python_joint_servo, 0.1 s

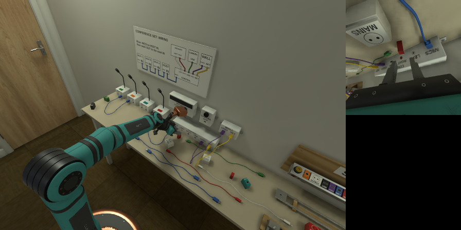R joints -21 1 115 -52 34 73, 751 157 73, 70 -20 -68, 27 96 -1, 34. Base. Camera 180 -367 880, 53 54 -65, 74 -67 5
arm.servo_j([-0.363, 0.021, 2.014, -0.903, 0.595, 1.276])
arm.gripper.move(0.034)
base.move(0.000, 0.000, 0.000)

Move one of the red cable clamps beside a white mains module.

arm.servo_j([-0.361, 0.033, 2.016, -0.942, 0.597, 1.336])
